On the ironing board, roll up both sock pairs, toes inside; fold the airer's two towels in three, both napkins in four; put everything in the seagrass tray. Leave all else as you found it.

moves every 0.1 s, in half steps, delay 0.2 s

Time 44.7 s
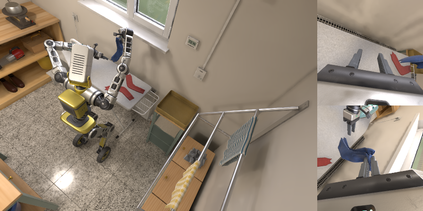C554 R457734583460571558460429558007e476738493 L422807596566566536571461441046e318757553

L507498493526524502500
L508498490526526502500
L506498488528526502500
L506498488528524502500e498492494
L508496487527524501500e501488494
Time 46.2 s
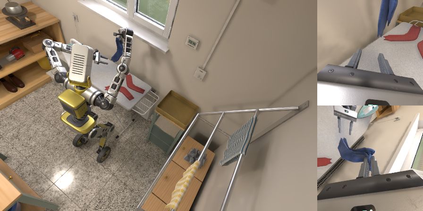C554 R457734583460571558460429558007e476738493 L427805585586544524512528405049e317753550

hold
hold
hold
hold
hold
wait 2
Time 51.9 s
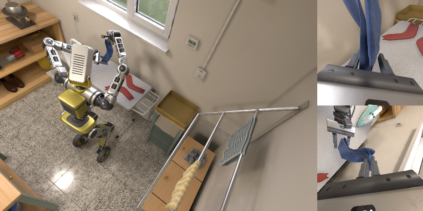C554 R432746586460571558460429558007e476741495 L428805584587544523510531405049e319750550

hold
hold
hold
hold
R498500501 L500500500500500500496
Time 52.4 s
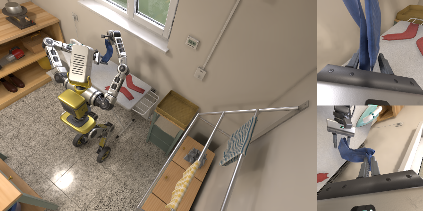C554 R432746586460571558460429558007e476741495 L428805584587544523510531405049e319750550

R496504501
R496506501 L500500500500500500490
R497508502
R497508502
hold
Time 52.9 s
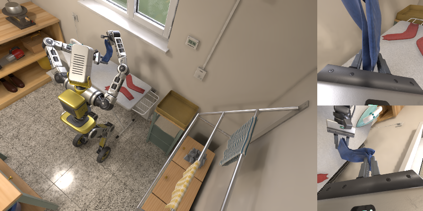C554 R431746587460571558460429558007e476742495 L428805584587544523510531405038e319750550

hold
hold
L500500500500500500492
hold
hold
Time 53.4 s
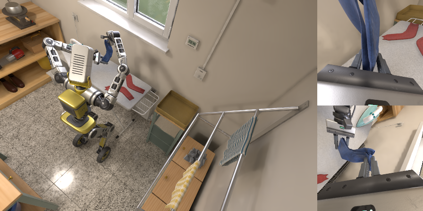C554 R431747587460571558460429558007e476742495 L428805584587544523510531405036e319750550

hold
L500500500500500500491
hold
hold
hold
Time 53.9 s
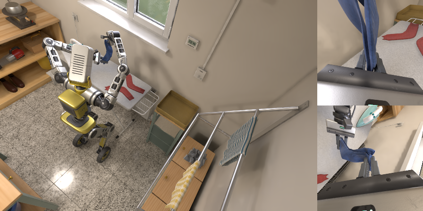C554 R431747587460571558460429558007e476742495 L428805584587544523510531405021e319750550

L500500500500500500492
hold
hold
hold
L500500500500500500494
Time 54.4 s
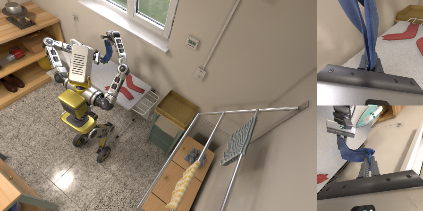C554 R431747587460571558460429558007e476742495 L428805584587544523510531405013e319750550

L500500500500500500494
hold
hold
hold
hold
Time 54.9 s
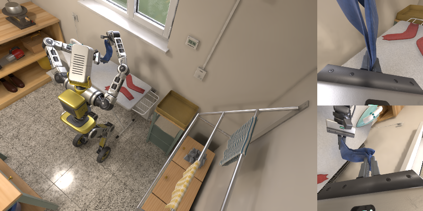C554 R431747587460571558460429558007e476742495 L428805584587544523510531405005e319750550

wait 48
R499504498 L500500500481490494500
R499506498 L500500500460480489500
R499506498 L500500500450474488500
R499504498 L500500500450474488500
R498504497 L500500500451476486500
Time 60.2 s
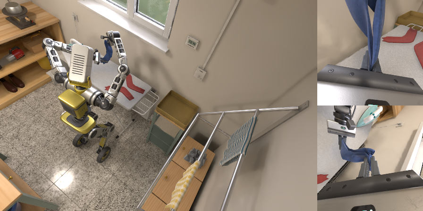C554 R431748587460571558460429558007e477742495 L427805585587543523518517403005e318751550

R498504497e503494493 L500500500451476486500
R499504498e504494495 L500500500452474487500
R499504496 L500500500450474488500e504486499
R499506496 L498496501452476487500
R496506501 L495502503451474486500
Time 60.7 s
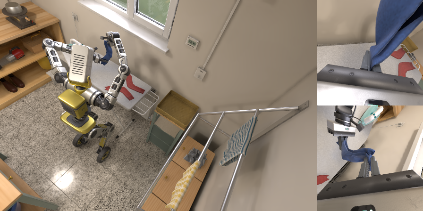C554 R430749586460571558460429558007e478742494 L428806584587544523539470413005e319749550

R494506499 L500500500452476487500
R501506494 L502498499452476487500
R498508497 L498502501449474487500
R494508499 L500500500450476488500
R499506498 L502498499452476487500
